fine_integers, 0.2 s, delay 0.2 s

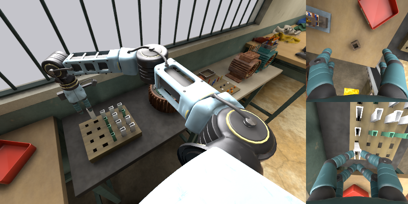R 581 -139 152, 0 0 -100, -98 19 0, 10, tips 19 -12 130, 19 14 131, -19 5 131, -19 -6 131. L 511 295 287, 0 0 -100, 0 -100 0, 112, tips 19 66 131, 19 -66 131, -19 -66 131, -19 66 131. Base. Head -49 46. Camera 108 -60 588, 45 -52 -72, -75 -66 0
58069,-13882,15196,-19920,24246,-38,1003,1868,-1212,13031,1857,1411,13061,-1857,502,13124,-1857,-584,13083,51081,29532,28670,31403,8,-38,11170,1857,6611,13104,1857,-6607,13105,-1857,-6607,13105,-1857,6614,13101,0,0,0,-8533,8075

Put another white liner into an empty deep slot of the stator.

57120,-17227,21312,-14536,27821,93,0,1869,-438,12723,1857,26,12522,-1857,-998,12352,-1857,825,12332,51085,29553,28663,31409,8,-16,11170,1857,6611,13104,1857,-6607,13105,-1857,-6607,13105,-1857,6615,13101,12,4,5,-8505,8073
